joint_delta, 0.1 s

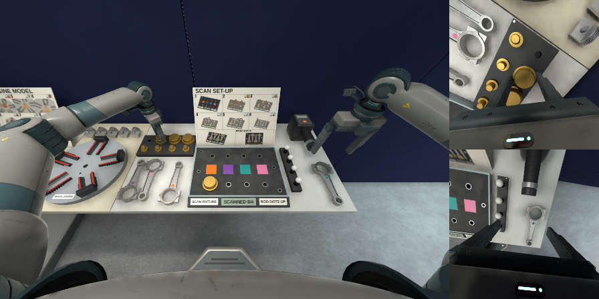R joints 63 67 -52 116 -94 105 -135, 505 -417 154, 0 0 -100, 0 -100 0, 128. L joints 75 42 -81 76 80 -86 -16, 700 344 27, 0 0 -100, 77 64 0, 67. Torso joints 702. Base. Head 0 50. Camera 133 -1 602, 64 0 -77, 0 -100 0

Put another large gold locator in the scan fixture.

L498500500500499503500500 B500500500 E499500
